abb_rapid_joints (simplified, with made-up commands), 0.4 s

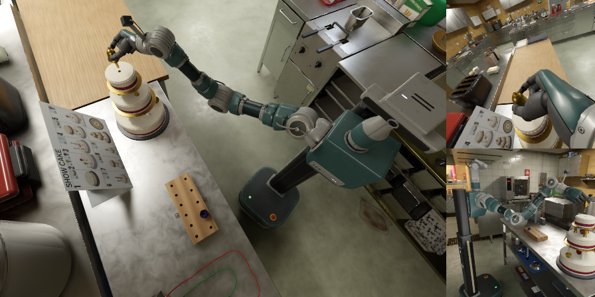R joints 26 68 45 77 8 -81 81, 339 -836 1259, 71 -42 -56, -51 -86 1, 15, tips 15 27 124, 15 69 125, 6 45 63, -10 43 56, -22 42 51. Torso joints 709. Base. Camera 567 -173 1822, -35 -21 -91, -65 75 8
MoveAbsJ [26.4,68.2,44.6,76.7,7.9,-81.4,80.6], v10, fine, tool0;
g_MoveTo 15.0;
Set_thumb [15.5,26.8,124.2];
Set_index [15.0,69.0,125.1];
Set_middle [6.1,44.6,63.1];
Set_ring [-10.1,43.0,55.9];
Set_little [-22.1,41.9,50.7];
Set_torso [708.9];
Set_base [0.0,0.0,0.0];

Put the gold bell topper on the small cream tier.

MoveAbsJ [25.5,66.6,46.0,77.0,6.8,-80.4,80.2], v30, fine, tool0;
g_MoveTo 0.1;
Set_thumb [16.9,40.7,120.4];
Set_index [16.8,55.4,121.5];
Set_middle [6.1,44.6,63.4];
Set_ring [-10.7,42.4,55.7];
Set_little [-21.4,41.1,51.5];
